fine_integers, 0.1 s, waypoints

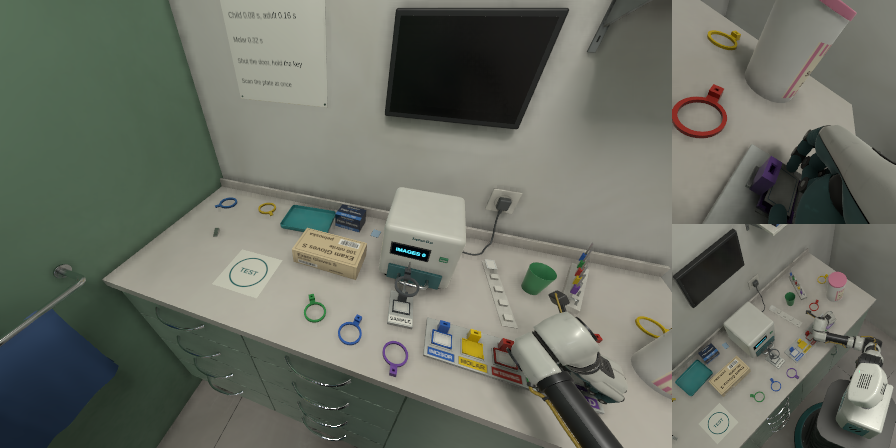R 302 -552 19, 9 -11 -99, -34 -94 7, 22, tips 17 21 107, 17 72 108, 7 44 66, -10 41 59, -22 41 54. Base. Camera 75 -8 669, 77 -2 -64, -3 -100 0
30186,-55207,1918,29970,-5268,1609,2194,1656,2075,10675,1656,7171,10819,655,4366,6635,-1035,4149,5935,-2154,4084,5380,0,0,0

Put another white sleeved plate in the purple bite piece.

30236,-55133,1542,29910,-5213,1594,709,1635,2378,10559,1751,6778,10653,653,4367,6626,-1053,4171,5906,-2075,3994,5463,-1,-9,-4
